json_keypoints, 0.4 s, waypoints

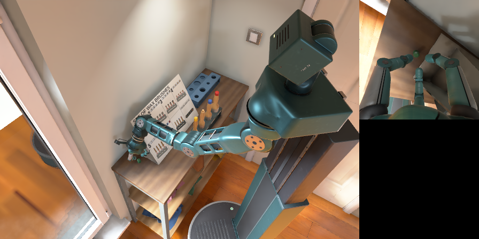R 496 -320 78, 5 -17 -98, -68 -73 9, 32, tips 0 -24 152, 21 12 153, -21 12 153. Base. Camera 406 433 1233, -11 -63 -77, -99 16 1
{"arm": {"points": [489.7, -299.9, 196.0, 513.3, -301.0, 75.6, 478.3, -338.8, 80.1], "thumb": [0.0, -24.4, 152.3], "index": [21.1, 12.2, 152.5], "middle": [-20.6, 11.9, 152.6]}, "base": [0.0, 0.0, 0.000]}

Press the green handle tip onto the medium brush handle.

{"arm": {"points": [489.7, -299.9, 177.3, 513.4, -301.1, 56.8, 478.2, -339.0, 61.4], "index": [21.3, 11.7, 152.6], "middle": [-20.6, 11.7, 152.0]}}
